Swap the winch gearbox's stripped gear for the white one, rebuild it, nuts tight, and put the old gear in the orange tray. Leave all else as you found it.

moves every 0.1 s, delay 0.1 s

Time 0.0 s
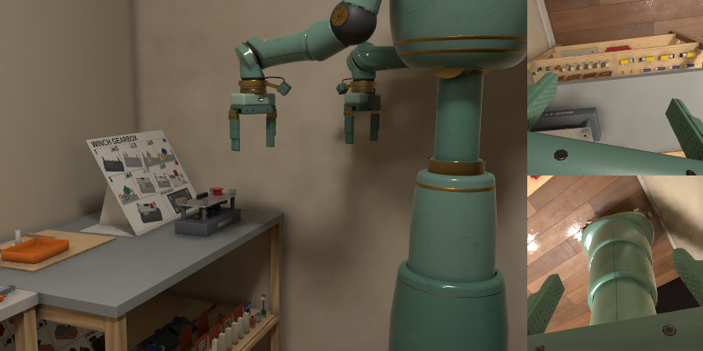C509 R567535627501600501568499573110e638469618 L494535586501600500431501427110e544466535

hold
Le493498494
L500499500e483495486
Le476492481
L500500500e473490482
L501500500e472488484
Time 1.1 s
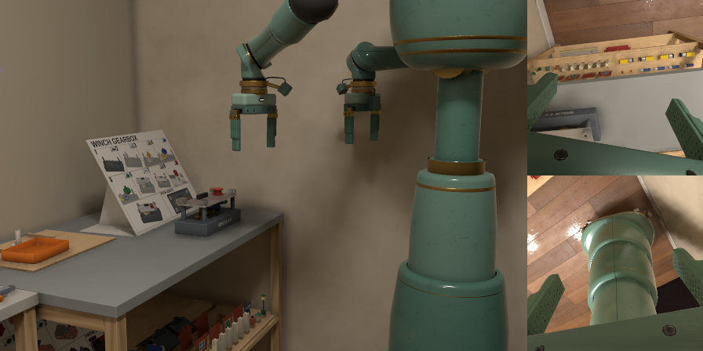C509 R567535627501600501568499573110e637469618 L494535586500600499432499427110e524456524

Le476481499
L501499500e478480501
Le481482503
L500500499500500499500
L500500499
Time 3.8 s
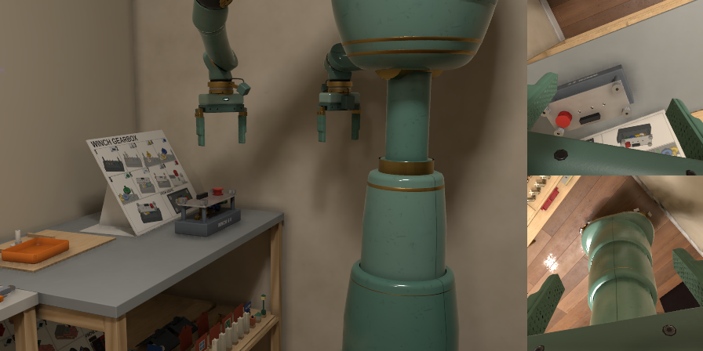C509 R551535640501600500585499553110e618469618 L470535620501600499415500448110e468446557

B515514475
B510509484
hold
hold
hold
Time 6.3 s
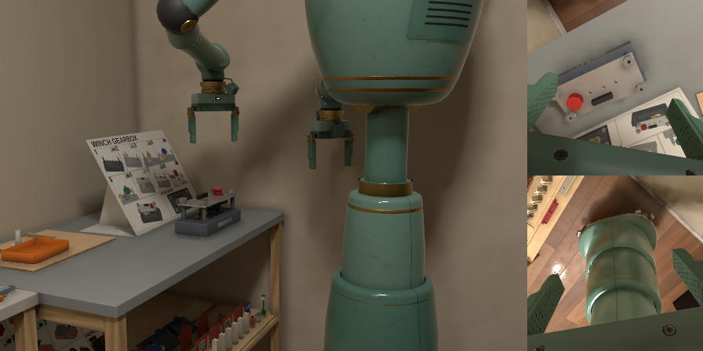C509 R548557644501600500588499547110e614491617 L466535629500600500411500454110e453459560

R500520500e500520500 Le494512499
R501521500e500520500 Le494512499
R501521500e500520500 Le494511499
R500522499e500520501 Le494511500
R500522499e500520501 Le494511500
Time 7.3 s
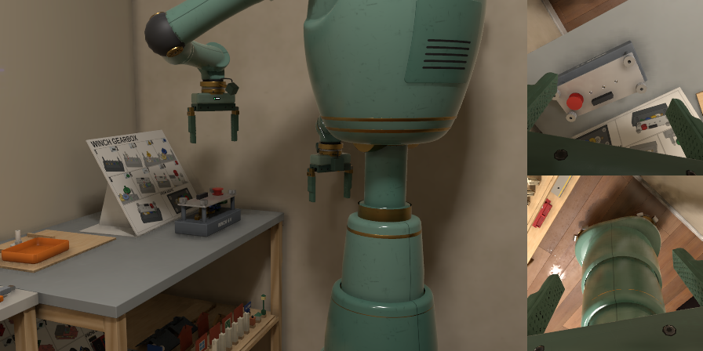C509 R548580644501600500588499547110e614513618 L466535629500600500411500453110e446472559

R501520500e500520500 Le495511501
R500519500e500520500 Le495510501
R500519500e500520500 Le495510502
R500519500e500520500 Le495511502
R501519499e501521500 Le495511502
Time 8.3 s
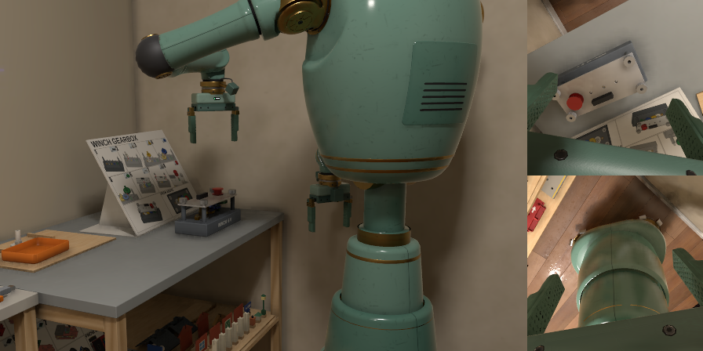C509 R548601643501600500588499547110e614533618 L466535629500600500411500454110e441482560

R500520500e500521501 Le495511503
R500519500e500521500 Le496511504
R501519500e500521500 Le496510504
R501519500e500521500 L500500500e495509504
R500518500e500521500 Le496509504
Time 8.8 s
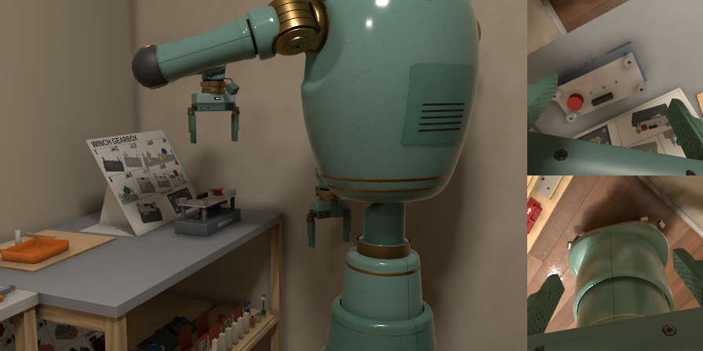C509 R548614643501600500588499547110e615547618 L466535629500600500411500454110e438489562

R500517500e500521500 Le496510504
R500516500e500521500 Le496510504
R500516500e500520500 Le496509504
R500515499e500517500 Le497507504
R500514499e500514500 Le497506503
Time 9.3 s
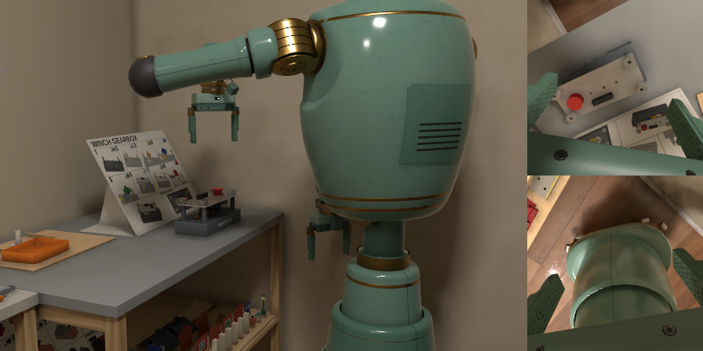C509 R548622644501600500588499547110e615556618 L466535629500600500411500454110e436493563

R501513500e500513501 L501501500e498506503
R501512500e500512501 Le498506503
R500510500e500511501 L500501500e498505503
R500509500e500510501 Le498504502
R500508500e500508500
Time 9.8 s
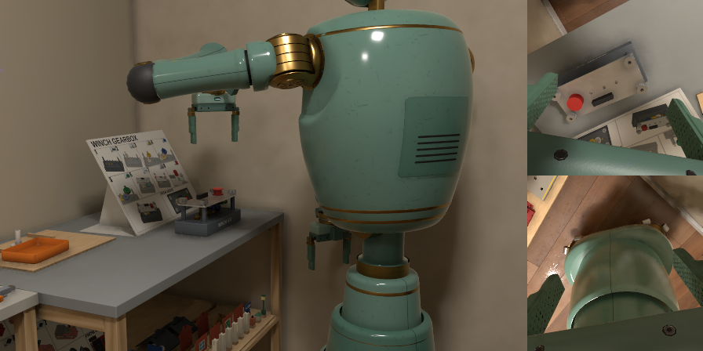C509 R548629644501600500588499547110e615563618 L466535629500600500411500454110e435496565

R500507500e500507500 Le499503502
R500506499e500506500
R500504499e500505500
R500503500e500503500
R500502500e500502501
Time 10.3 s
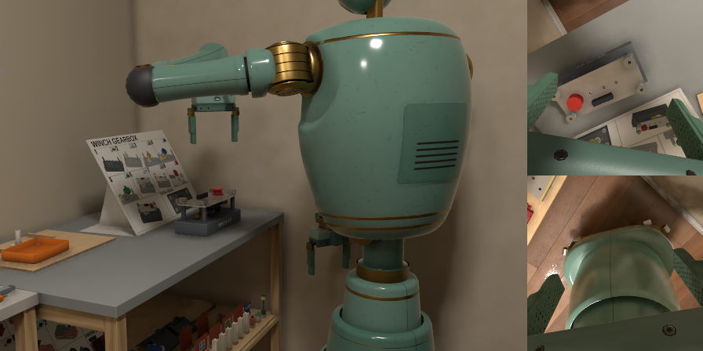C509 R548632644501600501588499547110e615567618 L466535629500600500411500454110e434497566

hold
hold
hold
L500511509500494500460
L500522520500488500460
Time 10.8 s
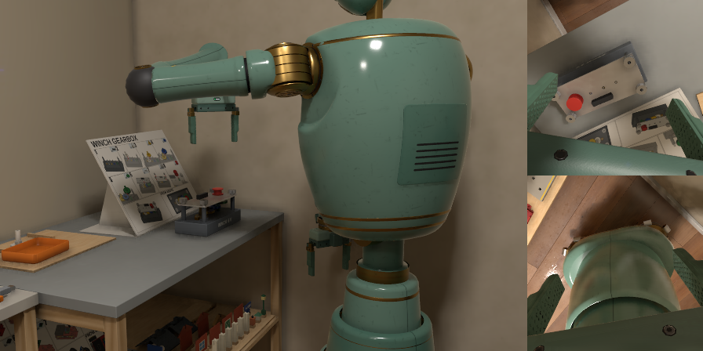C509 R548633644501600501588499547110e615567619 L466536629500600500412500453110e434498566

L500531529499484500460
L500536535500481500478
L501539537501479500500
L500539537501479501500e514526528
L500538537501479501500e516526528
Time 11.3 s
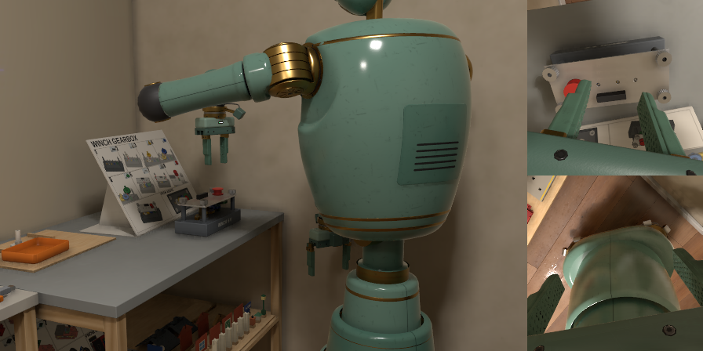C509 R548633644501600501588499547110e615567619 L466554646501600499432499426048e438507578

L500537537501479501500
L500532533501482501500
L500525526502486500500
L500514514502492500500
L501505504
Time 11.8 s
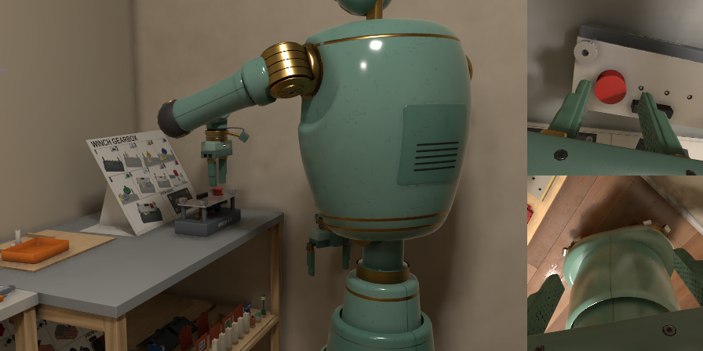C509 R548633644501600500588499547110e615568619 L466571663501600499459499409048e447518593

hold
hold
hold
hold
L499508500
L499515500500500501500
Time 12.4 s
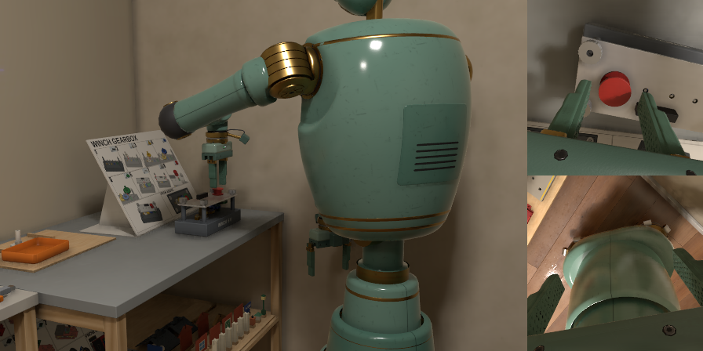C509 R548633644501600500588499547110e615568619 L466572663500600500460500409048e447518593

L499514500
L500509501
hold
hold
hold
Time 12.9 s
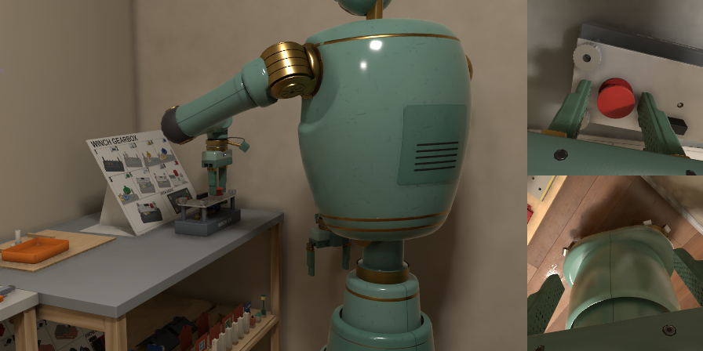C509 R548633644501600500588499547110e615568619 L465577663500600500460500409048e448521593

L500500499500500500460
L500500499500500500460
L500500500500500500467
hold
L500497500
L500492500
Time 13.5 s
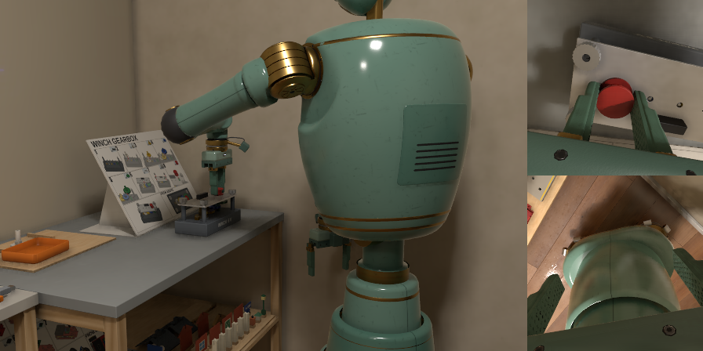C509 R548633644501600500588499547110e615568619 L465577663500600500460500409032e448521593

L500488500
L500487499
L500490499
hold
hold
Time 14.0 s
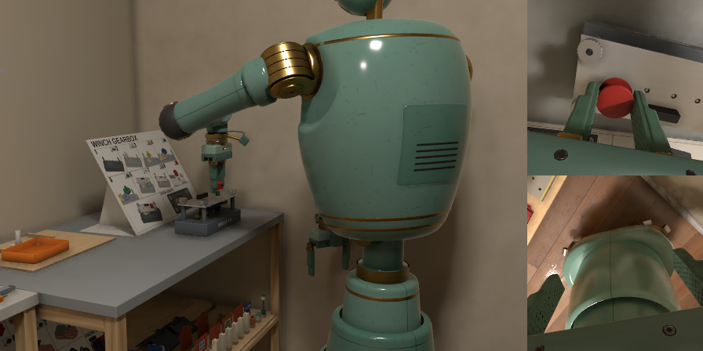C509 R548633644501600500588499547110e615568619 L465572663500600500460500409032e447518593

hold
L494496490500504500500
L487493477500509500500
L479493465500518500500
L474494457500528500500
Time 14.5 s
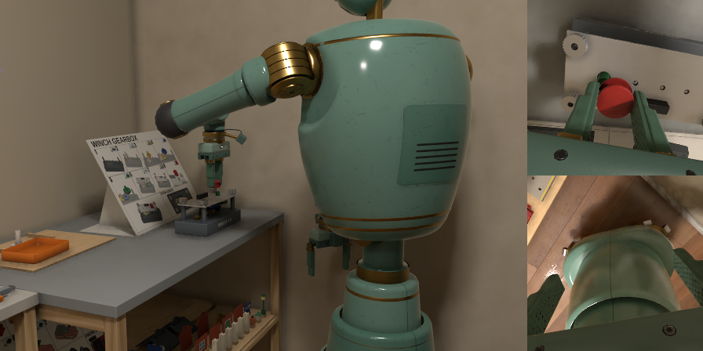C509 R548633644501600500588499547110e615568619 L461570657499600500451500413032e443517584

L472494454499533499500e486496452
L472494453499533500500
L471494452499533500500
L471494452499534500500
L471494453499534500500
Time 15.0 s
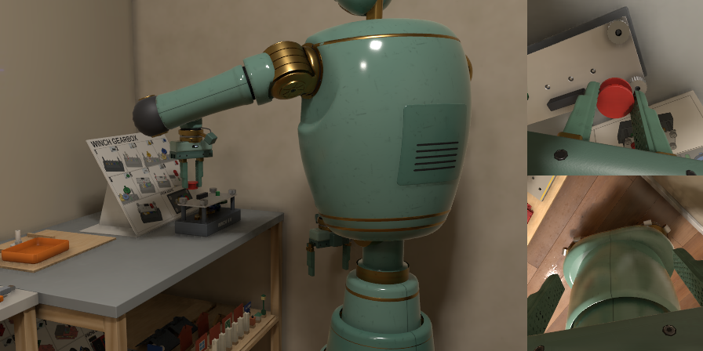C509 R548633644501600500588499547110e615568619 L448567634500600501413500451032e437513562

L471495453499533500500
L472498454499533500500
L474505457500534500500
L483524472500534500500
L492543488500534500500
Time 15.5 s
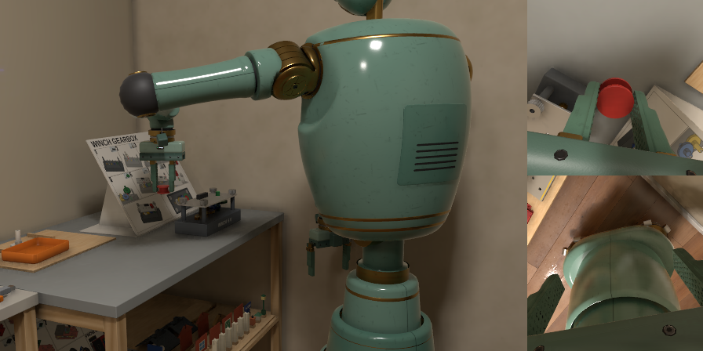C509 R548633644501600500588499547110e615568619 L433567609500600500401500512032e438501538

L498553497500533501500
L500553500500531501500
L501545500500523501500
L501535500500513500500
L501524500
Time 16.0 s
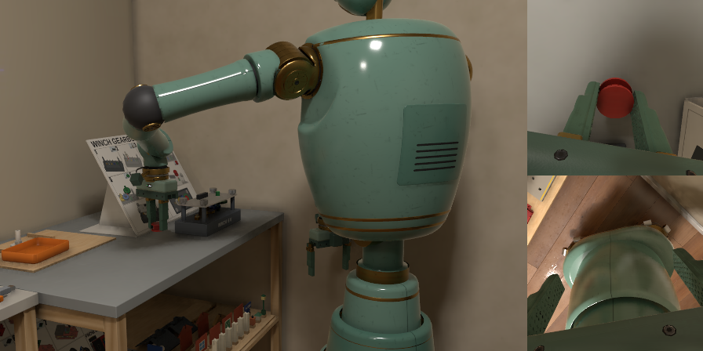C509 R548633644501600500588499547110e615568619 L430592606500600500422500563032e439510539

L501514501
L501506500
L501502500
hold
hold
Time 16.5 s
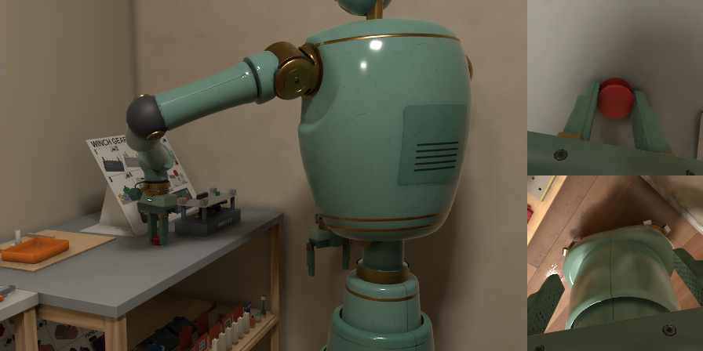C509 R548633644501600500588499547110e615568619 L430599606500600500425500566032e440514541

L500500500500500500516
hold
hold
hold
L500492500500502500500
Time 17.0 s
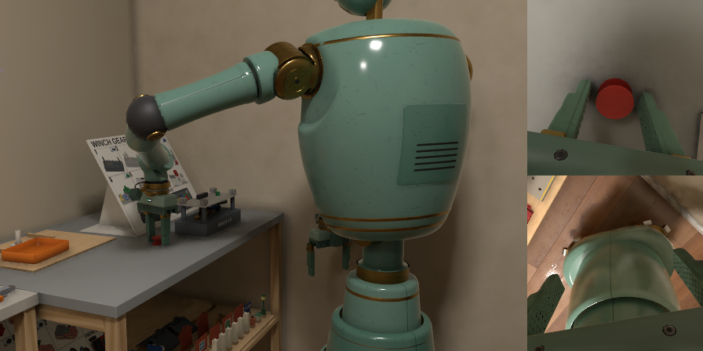C509 R548633644501600500588499547110e615568619 L430600606500600500425500566048e440514541

L500478500500506500500
L501463500500517500486
L501453500500534500500
L501447500500545500500
L501446501500549500500
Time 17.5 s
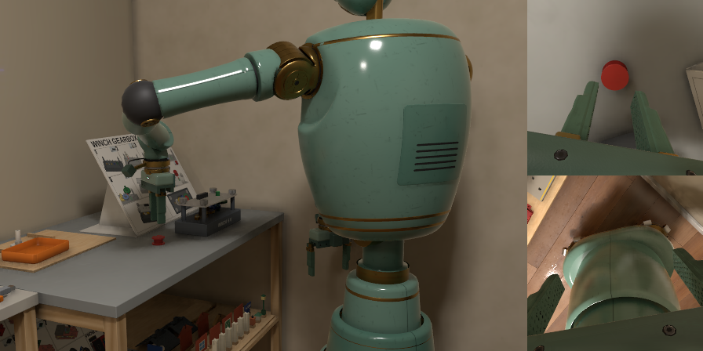C509 R548633644501600500588499547110e615568619 L430582606500600500454500589034e439506538

L507455509499550500500
L518472523499550499500
L527488536499550499500
L531499542500549500500
L533504543500549500500
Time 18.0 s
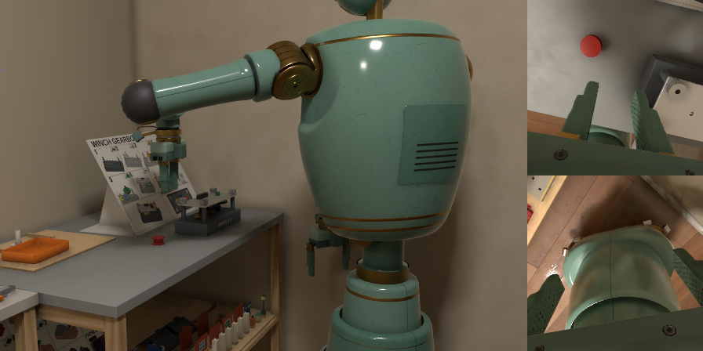C509 R548633644501600500588499547110e615568619 L441566620500600500552500585034e437510547

L533505543500549500500
L533505543500549500500
L533505543500549500500
L533505542500549500500
L532505542501548500500
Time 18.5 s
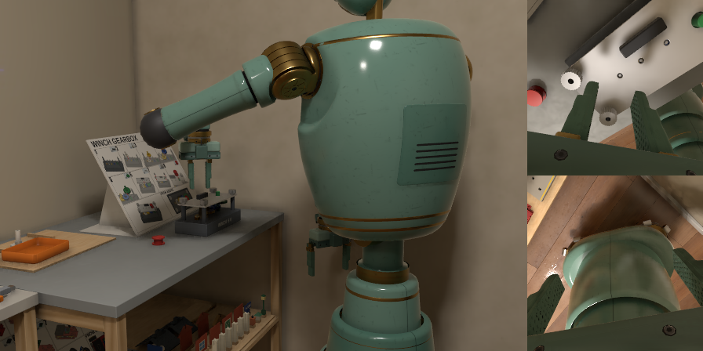C509 R548633644501600501588499547110e615568619 L457569641500600499598500517034e441521568

L532505543501548500500
L533505543500549500500
L530505539500545500500
L525505532501537500500e527512531
L516504521501525500500
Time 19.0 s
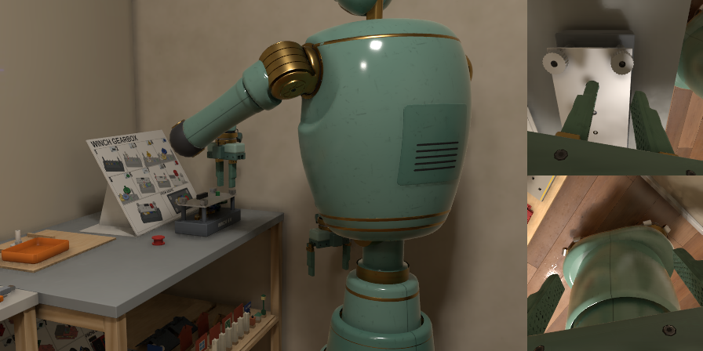C509 R548633644501600500588499547110e615568619 L473572664499600499576500435034e453529593

L507502509501511500500
hold
hold
L500500499
hold
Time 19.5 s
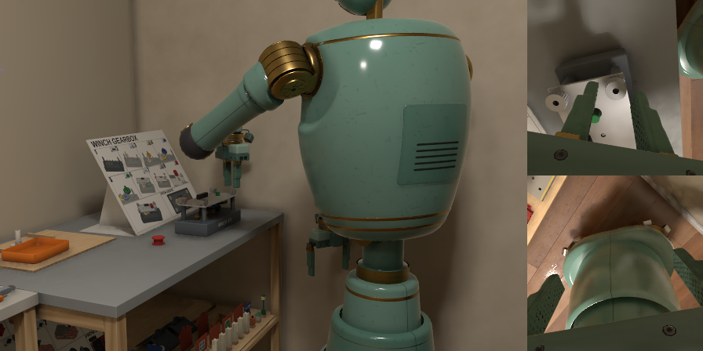C509 R548633644501600500588499547110e615567619 L476573667499600500565500424034e459532598

L500504499500501500500
L500510499500502499500
L500513500
L500510500500501500500
L501505500500501500466
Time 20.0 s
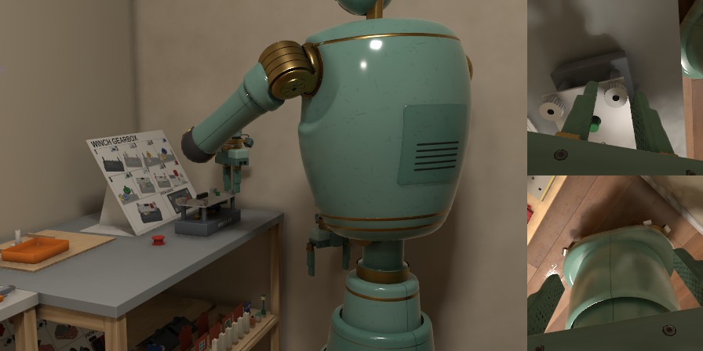C509 R548633644501600500588499547110e615567619 L476577667500600500563500422034e460534598

hold
hold
hold
L500500499500487500500
L500500499500463500500
L500500500500446500500
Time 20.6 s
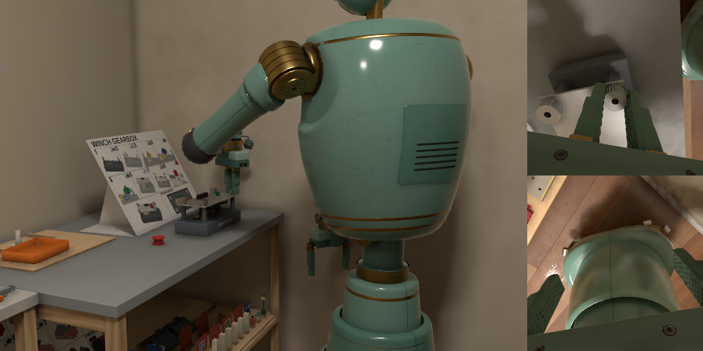C509 R548633644501600500588499547110e615567619 L476578667500600500568500427021e460534597

L500500500500441500500e498498500
L500500500500441500500
L500499499500441500500
L500499499500441500500
L500499499500441500500
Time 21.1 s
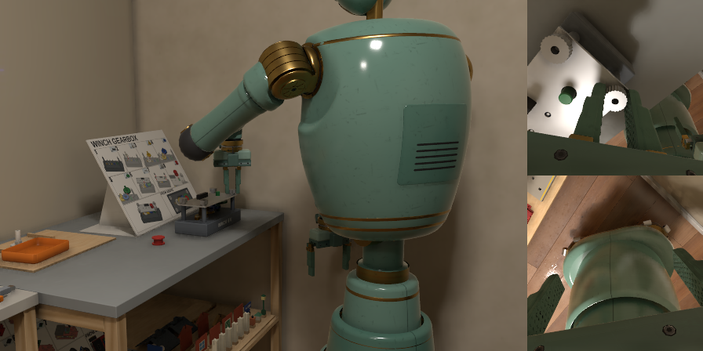C509 R548633644501600500588499547110e615567619 L476578667500600500597500525021e458532597

L500499500500441500500e498497501
L500499500500441500500
L500499499500441500500
L500499499500440500500
L500499499500440500500
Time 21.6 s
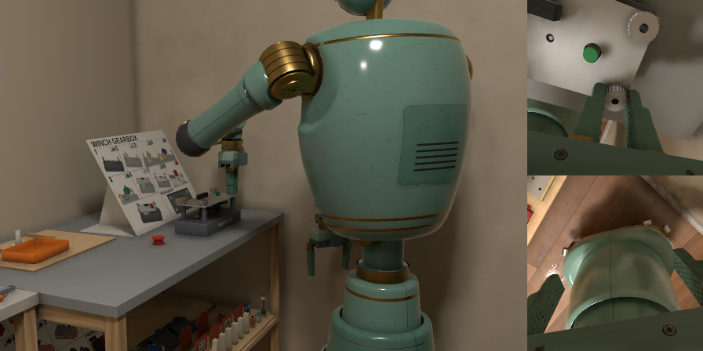C509 R548633644501600500588499547110e615568619 L476578667500600500520500598021e456529597

L500499499500441500500
L501499499500441500500e499497501
L501499499500441500500
L501499499500441500500
L500499499500440500500
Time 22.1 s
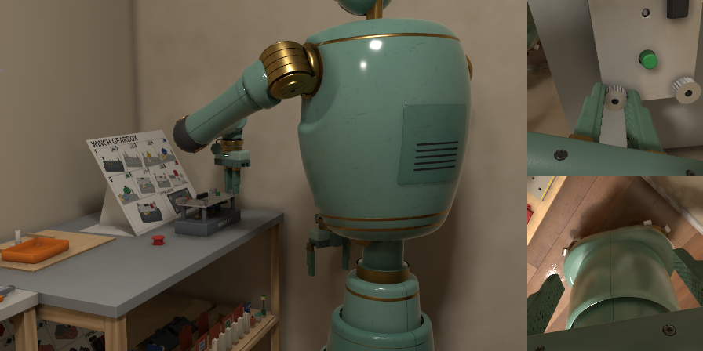C509 R548633644501600500588499547110e615567619 L476578667500600500421500561021e455527598

L500499499500440499500
L500499499500441500500
L501499499500441500500
L501499499500441500500e498497501
L501499499500441500500
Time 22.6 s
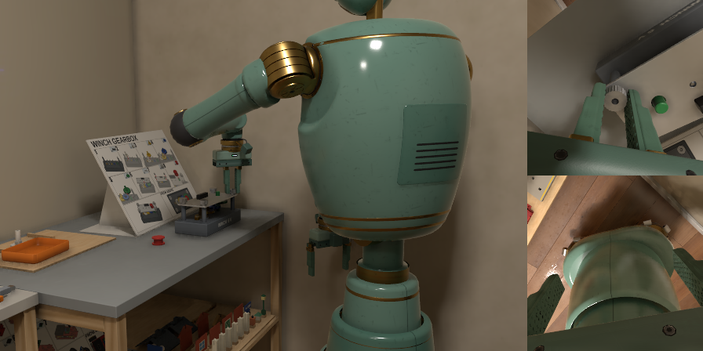C509 R548633644501600500588499547110e615567619 L476577667500600500411500455021e453523598

L501499499500440500500
L501499499500440500500
L501499499500441500500
L501499499500455500500
L501499499500478500500
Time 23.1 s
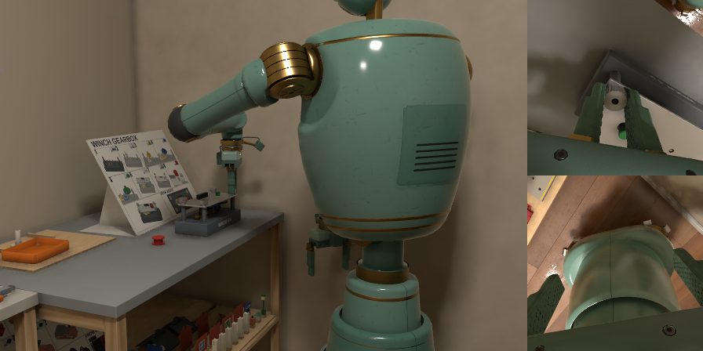C509 R548633644501600500588499547110e615568619 L476577667500600500502500400021e451520599

hold
hold
L501500499500500500513
hold
hold
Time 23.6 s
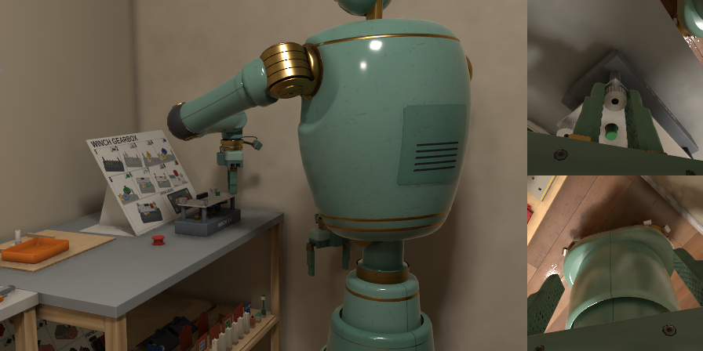C509 R548633644501600500588499547110e615568619 L476577667500600500522500402034e451519599

L500499500
L500499500500505500500
L500499500500525500500
L500500500500547500500e503508498
L500500500500557500500
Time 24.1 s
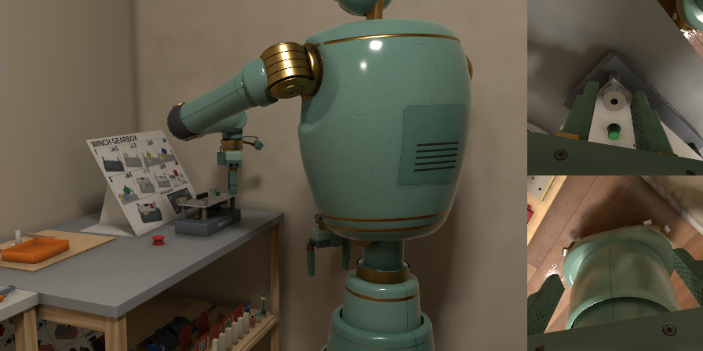C509 R548633644501600500588499547110e615568619 L476577667500600500496500400034e452521599

L500500500500559500500
L500500500500560500500
L500499500500560500500
L500499500500559500500
L501500499500559500500e504508499
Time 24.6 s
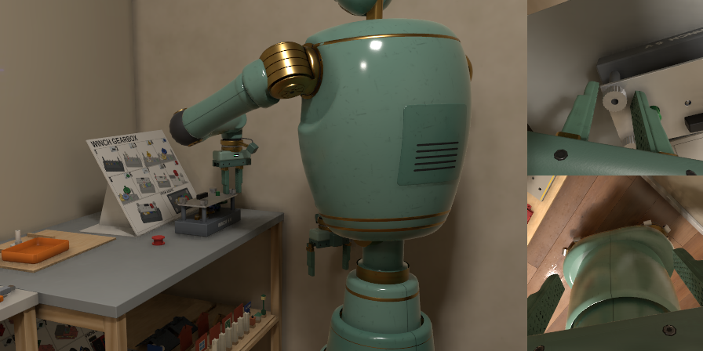C509 R548633644501600500588499547110e615568619 L476577667500600500413500450034e453523598

L501500499500559500500
L500500500500559500500
L500500500500560500500
L500500500500560500500
L500499500500559500500
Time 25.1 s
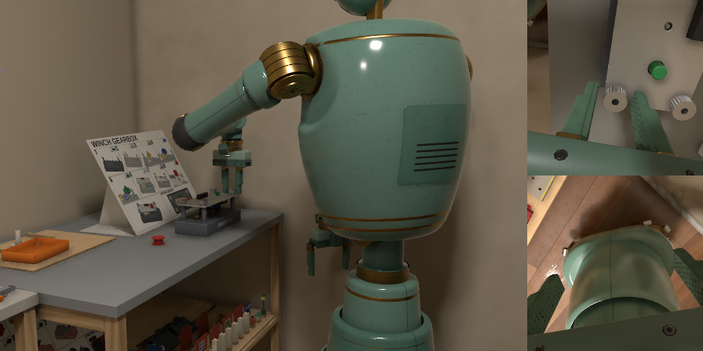C509 R548633644501600500588499547110e615568619 L476578667500600500417500556034e454526598

L500499500500559501500e505507499
L500500499501559500500
L500500500501559500500
L500500500500559500500
L501499500500560501500
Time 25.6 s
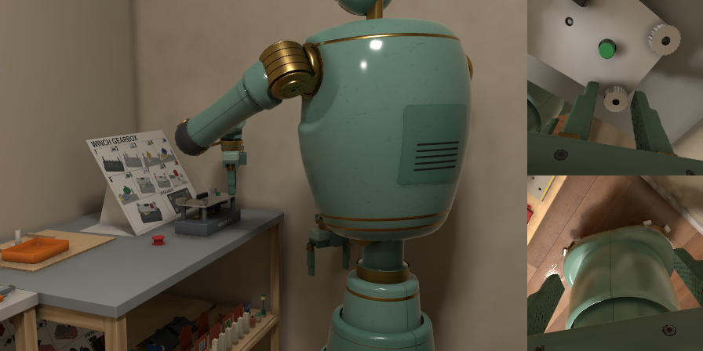C509 R548633644501600500588499547110e615567619 L476578667500600500514500599034e456529597

L500499500500559500500e504507499
L500499499500559500500
L501500499500559500500
L500500500501555500466
L500500500500535500500
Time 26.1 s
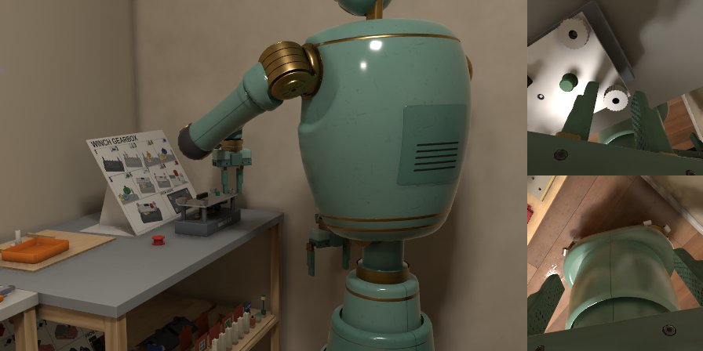C509 R548633644501600500588499547110e615568619 L476577667500600500595500530034e458532598

hold
hold
L500499500500496500500
L500499500500475500500
L500499500500453500500e499498500
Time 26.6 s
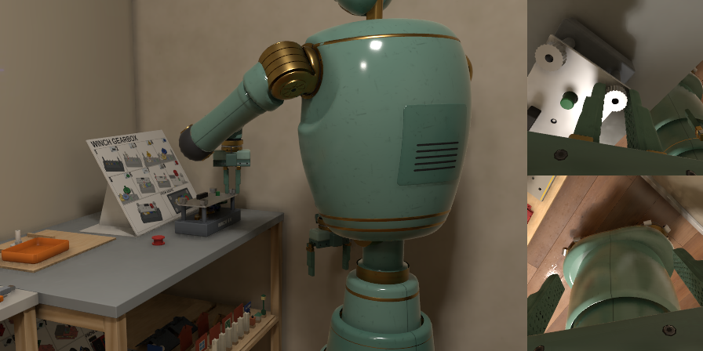C509 R548633644501600500588499547110e615568619 L476578667500600500600500501021e458532597

L500499500500443500500
L500499500500441500500
L500499500500440500500
L500499500500440500500
L500499500500441500500
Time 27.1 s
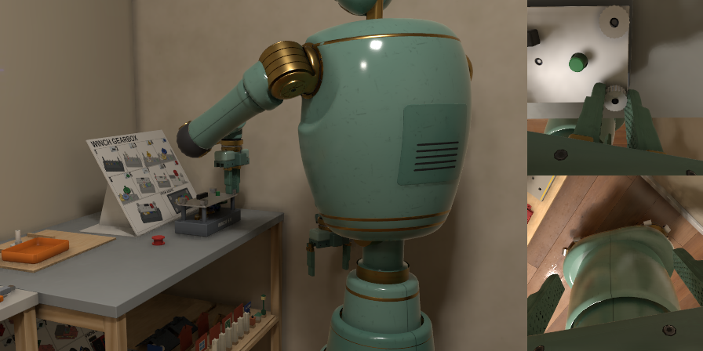C509 R548633644501600500588499547110e615568619 L476578667500600500551500586021e457530598

L500499500500441500500e498497500
L500499499500440500500
L500499499500440500500
L500499499500441500500
L500499499500441500500
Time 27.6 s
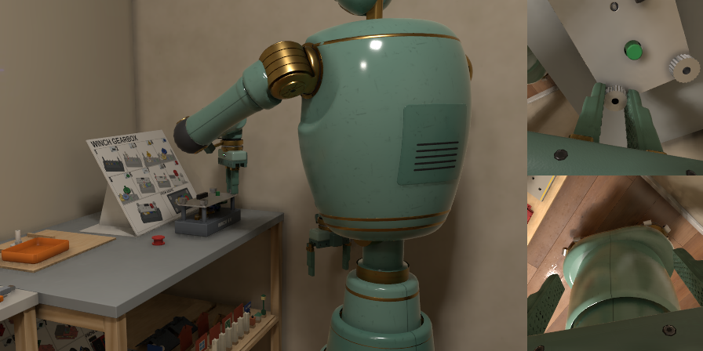C509 R548633644501600500588499547110e615567619 L476577667500600500445500583021e455527598

L500499499500441500500
L500499499499441500500e498496501
L500499499500440500500
L501499499500440500500
L501499499500441500500
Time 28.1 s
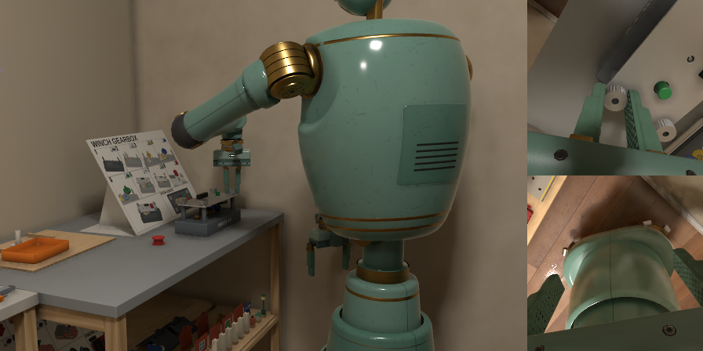C509 R548633644501600500588499547110e615568619 L476577667500600500401500487021e453524598

L501499499500441500500
L501499499500441500500
L501499499500441499500e499497500
L501499499500440499500
L501499499500444500500
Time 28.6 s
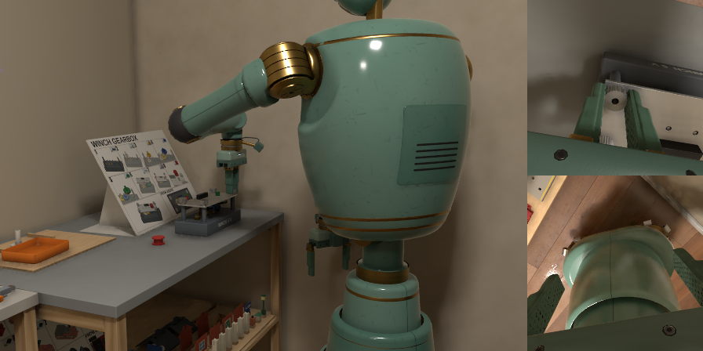C509 R548633644501600500588499547110e615567619 L476577667500600500468500405021e452521599

L501499499500466500500
L501499499500488500500
hold
hold
L501499499500500500513
